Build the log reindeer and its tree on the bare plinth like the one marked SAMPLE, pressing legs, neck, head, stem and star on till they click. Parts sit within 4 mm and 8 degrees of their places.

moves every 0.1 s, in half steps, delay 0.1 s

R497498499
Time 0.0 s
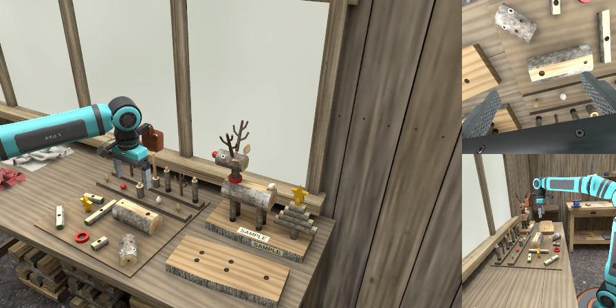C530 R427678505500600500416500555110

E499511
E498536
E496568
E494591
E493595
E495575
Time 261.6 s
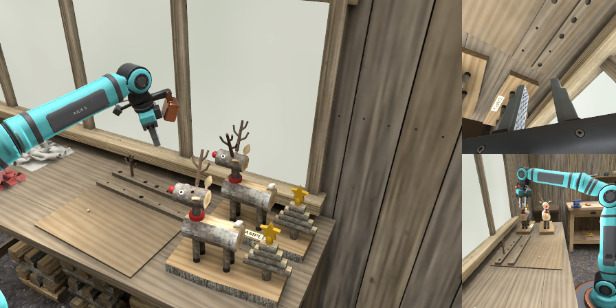C530 R440661540520598509475496597032

R416572600501548513500
R418574601500548514500
R417574601501548514500
R418574602500548514500
R416574602501548514500
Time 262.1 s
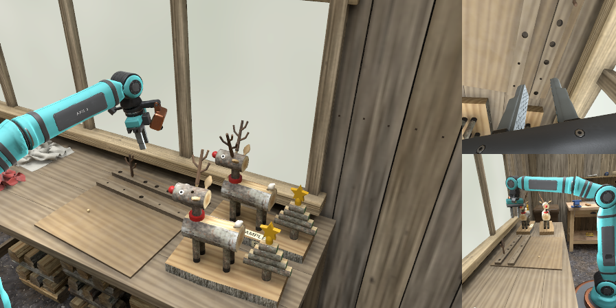C530 R423677561513599504511495599032

R416572601499548514500
R418572601500548514500
R423568599499546515500
R428564593500544515500
R440550578501536513500
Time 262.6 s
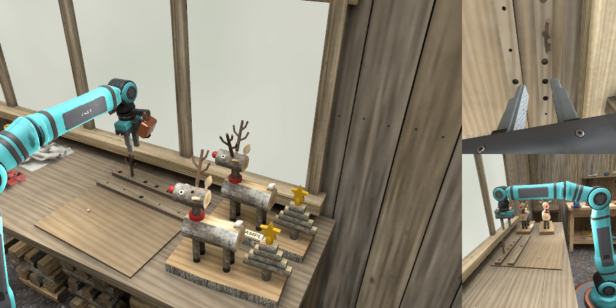C530 R410689579506600501538497592032

R455538560500528511500
R471522535
R485510518
hold
hold
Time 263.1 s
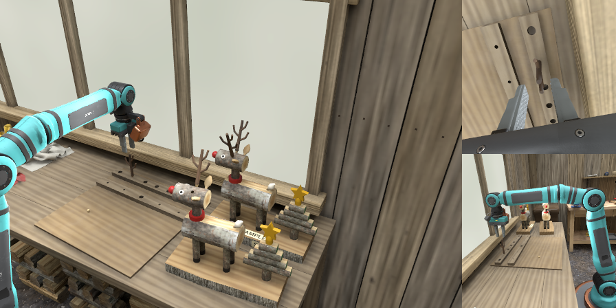C530 R402696589500600500552500586032

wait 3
R502498496
hold
R502498496
hold
hold
R501510497
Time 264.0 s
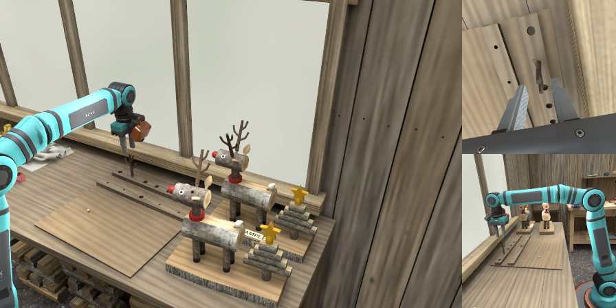C530 R403696589500600500552500586032

R501526497
R501544495499500498500
R501556495
R500560496
R501560497
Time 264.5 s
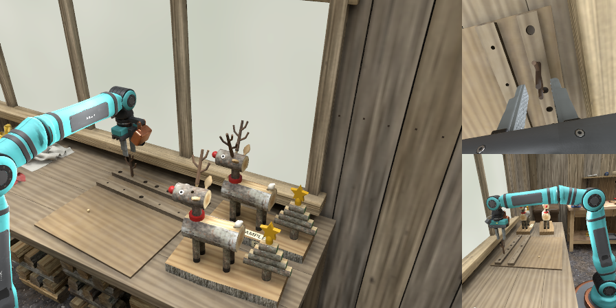C530 R403701588500600500552500586032

R499552498
R501540497
R498524497
hold
R499502498
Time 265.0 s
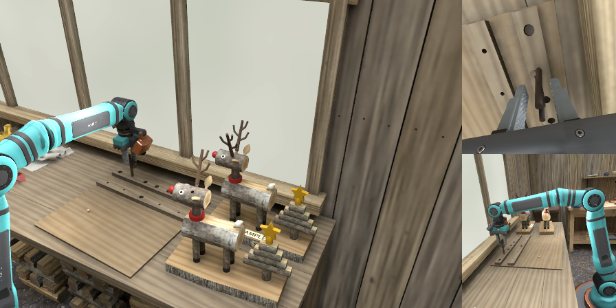C530 R403711588501600500552500586032

hold
R501498497500500500468
R501498497
hold
hold
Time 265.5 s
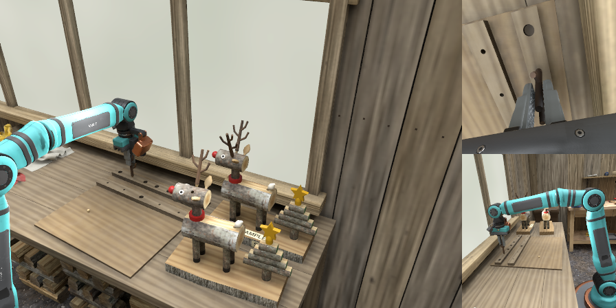C530 R403712588501600500552500586009

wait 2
R499480498
R501464495
R513450478
R526446454502498499500
R544444422503498498500
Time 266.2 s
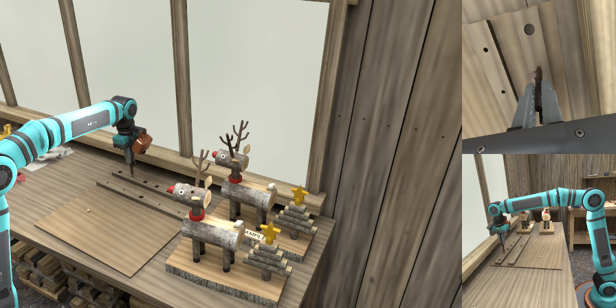C530 R404707587501600500552500586009

R557442398506498499500
R566438384508498498500
R570434379508498498500
R570430379507496496500
R570426378507496496500
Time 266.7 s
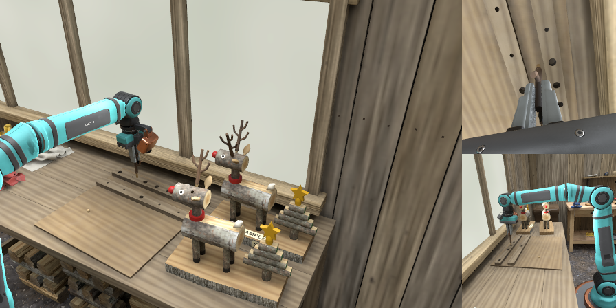C530 R414697570501600504551496586009

R568422379509496495500
R567418379509496495500
R566416382509496495500
R565414383509496495500
R564412385509496495500
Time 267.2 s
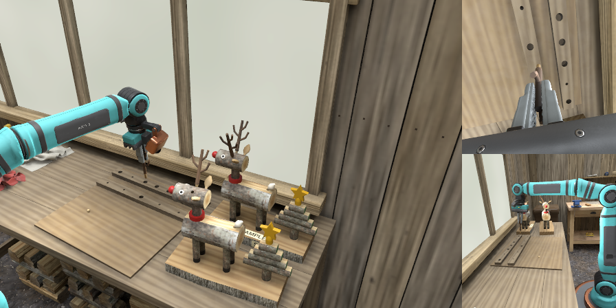C530 R428681545504599510548489587009

R565410385508496493500
R564410386508496493500
R562410387508496494500
R560408387509496495500
R561406387511496494500
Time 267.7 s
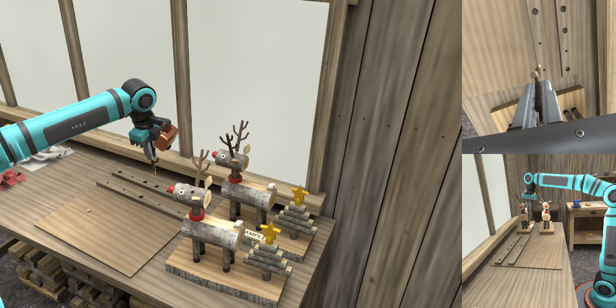C530 R440667526506599516545483588009

R561408386511496495500
R561410386510496493500
R561412385510494493500
R563414382508494494500
R564420378510494493500
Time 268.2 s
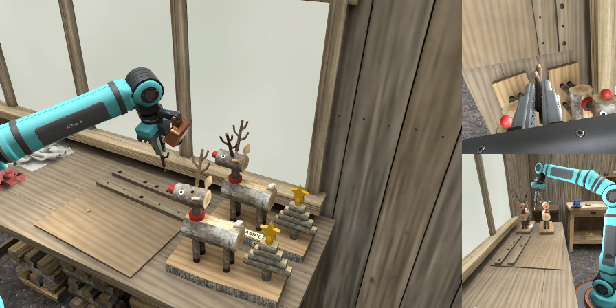C530 R452649505509597523542475587009

R563428375510494493500
R566444371510492493500
R566460368510492493500
R562486373510492493500
R556508381508494492500
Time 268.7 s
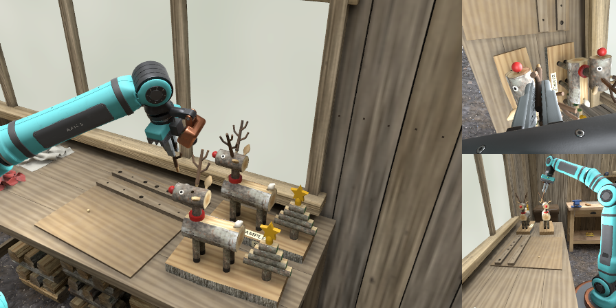C530 R465637481512595530537468587009

R545524408506496493500
R529530437
R515522466501498497500
R504512483
hold
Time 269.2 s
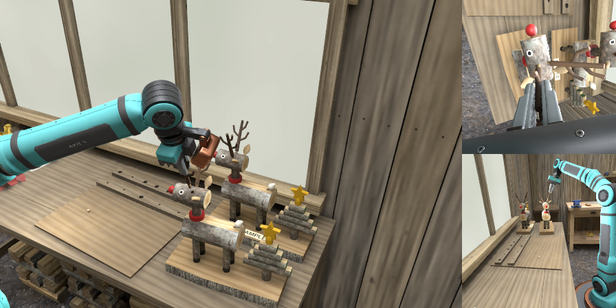C530 R474640464514593535533463587009

hold
R497498499
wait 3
R494498500
hold
hold
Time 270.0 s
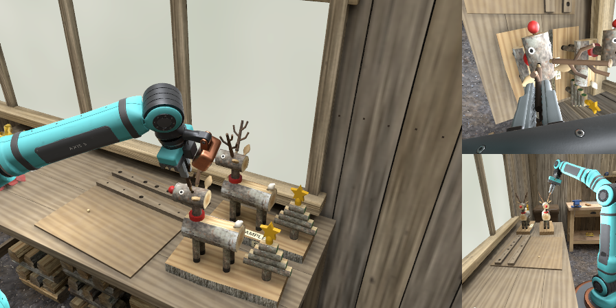C530 R474641463514593534532463587009

hold
R496496501
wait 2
R496500501499500498500
R498504501499500496500
R499506503498498494500
R499508503498498494500
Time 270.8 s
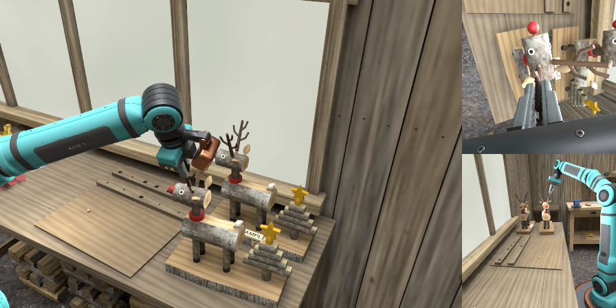C530 R474642464515593534532463587009

R499510504498498494500
R499510504
R499512504
R499512504
R499512504
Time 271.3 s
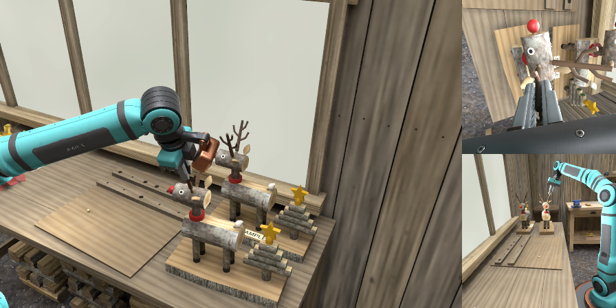C530 R474644465517593533530463588009

R499510504
R497510503
R497510503
R497510503
hold
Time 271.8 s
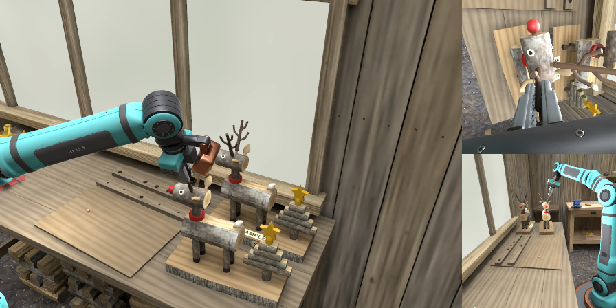C530 R475646466517593533530463588009

hold
hold
R497498499500500500500
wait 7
R496498499500500500517
hold
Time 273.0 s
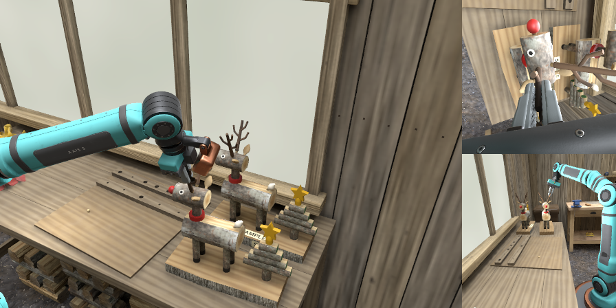C530 R475647466517593533530463588009

hold
hold
R497496499
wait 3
R494486496
R493472492500500500540
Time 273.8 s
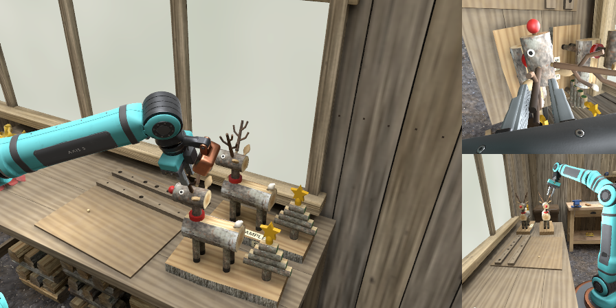C530 R475647466517593533530463588026

R488448483500500500540
R479430476500500500540
R448432478499500498540
R412448484498498494540
R378466489495498491524
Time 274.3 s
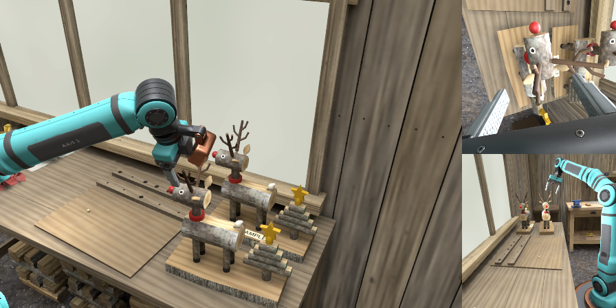C530 R471637462517593533530463588097

R361478490494496487500
R360484489494496487500
R370486489494494487500
R391488491
R417490493496498493500
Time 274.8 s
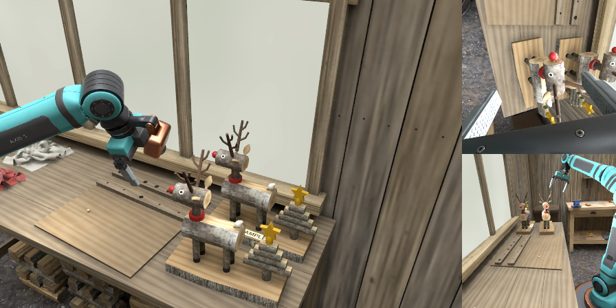C530 R446633461523592531525464590110

R447494496499498496500
hold
hold
hold
hold
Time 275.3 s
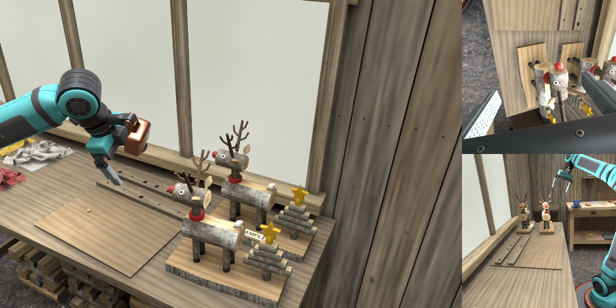C530 R438633460525592530523464590110

hold
hold
hold
hold
hold
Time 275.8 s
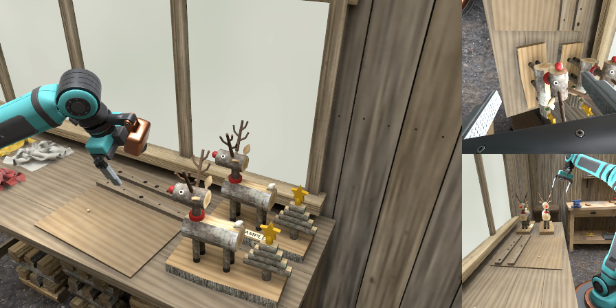C530 R438633460525592530523464590110

hold
hold
hold
hold
hold
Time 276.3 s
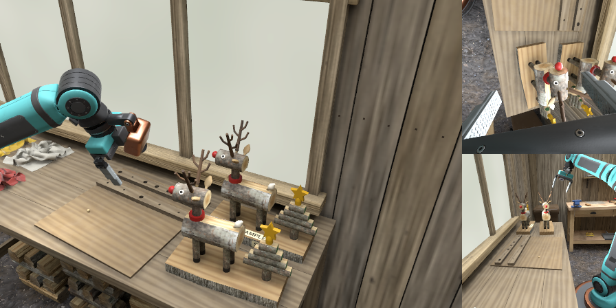C530 R438633460525592530523464590110

done
